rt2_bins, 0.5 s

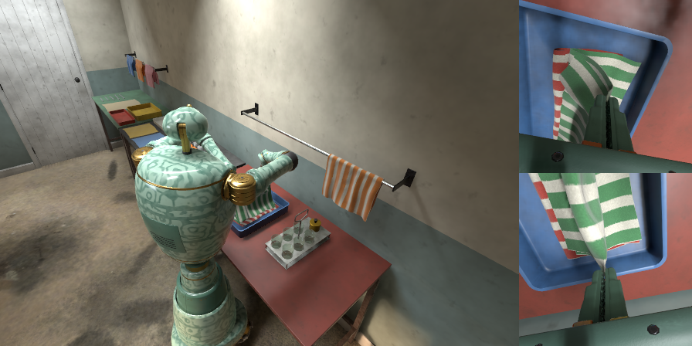R 556 -145 138, 11 -6 -99, 44 90 -1, 2. L 339 -26 144, 12 -6 -99, 43 90 0, 2. Base. Camera -661 -631 1084, 76 34 -55, 42 -91 2

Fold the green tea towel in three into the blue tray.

0 130 134 124 128 128 128 242 131 134 123 128 128 128 255 128 128 128
